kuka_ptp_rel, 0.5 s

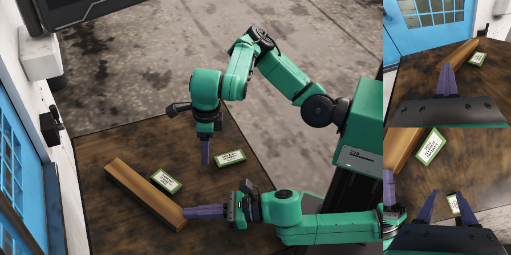R joints 38 122 -15 114 123 -101 -98, 308 -434 72, 2 -1 -100, -93 -36 -2, 47. L joints 90 -23 -108 48 -16 0 -62, 474 -403 41, 35 -91 -23, -93 -36 0, 0. Torso joints 571. Camera 901 -150 847, -61 -33 -72, -44 90 -4

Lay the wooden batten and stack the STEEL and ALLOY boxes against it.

R: PTP_REL {A1 16.30, A2 5.87, A3 -8.23, A4 15.34, A5 5.87, A6 -0.11, A7 -15.10}
L: PTP_REL {A1 -0.47, A2 -0.37, A3 0.10, A4 -0.74, A5 -0.05, A6 0.29, A7 -0.34}
L: GRIP(0.4)
